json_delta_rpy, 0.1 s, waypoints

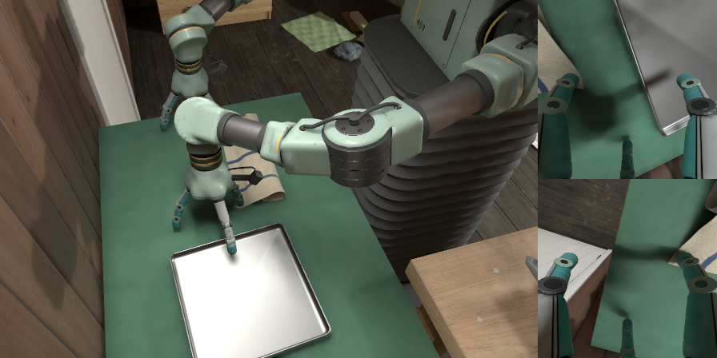R 618 -159 21, 6 -7 -100, 17 98 -6, 142, tips 0 -82 146, 71 40 147, -70 41 147. L 607 200 27, 1 23 -97, -26 94 22, 142, tips 0 82 147, 71 -40 147, -71 -41 147. Base. Camera 613 714 753, -14 -63 -76, -98 22 0

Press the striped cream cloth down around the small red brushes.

{"right": {"position": {"x": 1.5, "y": -0.1, "z": -2.3}, "rotation": {"roll": -0.4, "pitch": -0.4, "yaw": -0.4}, "grip": 0.94, "thumb": {"thumb_x": 0.0, "thumb_y": -0.1, "thumb_z": -0.3}, "index": {"index_x": -9.4, "index_y": 0.1, "index_z": 2.1}, "middle": {"middle_x": 0.1, "middle_y": -0.5, "middle_z": 0.3}}, "left": {"position": {"x": 1.2, "y": -0.5, "z": -2.1}, "rotation": {"roll": 0.4, "pitch": -0.5, "yaw": 0.1}, "thumb": {"thumb_x": 0.0, "thumb_y": 0.1, "thumb_z": -0.1}, "index": {"index_x": -8.0, "index_y": -2.0, "index_z": 2.0}, "middle": {"middle_x": 0.0, "middle_y": 0.3, "middle_z": 0.0}}, "base": {"forward": 0.0, "left": -0.2, "turn_left": 0.0}}
